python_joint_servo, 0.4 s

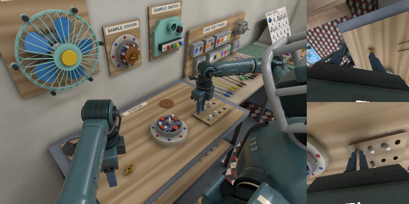R joints 100 47 -95 107 -83 91 -120, 442 -192 57, 0 0 -100, 0 -100 0, 10. L joints 143 68 -123 114 -67 98 102, 371 329 158, 0 0 -100, 87 -50 0, 70. Torso joints 294. Base. Camera 39 463 642, 60 -54 -59, -67 -74 -1
right.servo_j([1.751, 0.812, -1.652, 1.860, -1.440, 1.588, -2.093])
right.gripper.move(0.010)
left.servo_j([2.488, 1.195, -2.148, 1.987, -1.177, 1.715, 1.773])
left.gripper.move(0.070)
torso.move(0.294)
base.move(0.000, 0.000, 0.000)

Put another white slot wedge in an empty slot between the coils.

right.servo_j([1.775, 0.799, -1.632, 1.845, -1.413, 1.618, -2.087])
right.gripper.move(0.000)
